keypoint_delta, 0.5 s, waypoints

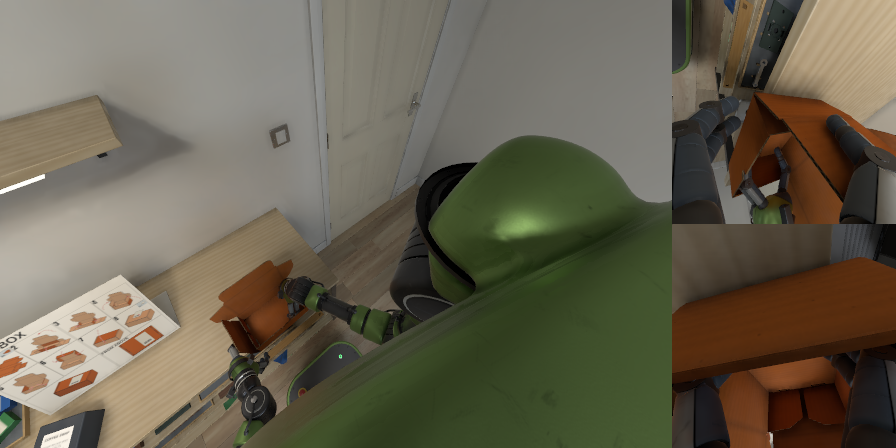R -204 950 254, -23 95 -20, 56 -4 -83, 67, tips 0 -43 146, 12 42 146, -12 41 146. L -302 902 83, -21 84 51, -81 -44 39, 93, tips 0 55 146, 12 -55 147, -12 -55 147. Base. Camera 1771, 0 82 57, 100 0 0

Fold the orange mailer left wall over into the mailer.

R501513499498500503503499496t500496501i500492501 L508478558505526480485516425t500501501i500500500m500500500 B500500500
